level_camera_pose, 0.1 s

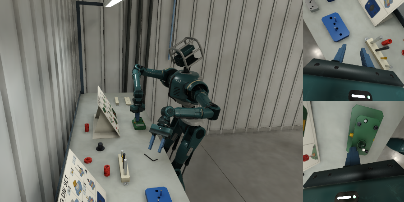R -69 747 1577, 0 100 -1, 79 1 61, 0. L 53 638 1005, -29 77 -56, -88 2 48, 44. Base. Camera 817, 2 35 94, 100 -6 0
R483687644500600499579501561000 L513659501471577444412502548044 B500500500

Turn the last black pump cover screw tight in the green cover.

R483688645500600499590500544000 L513660501
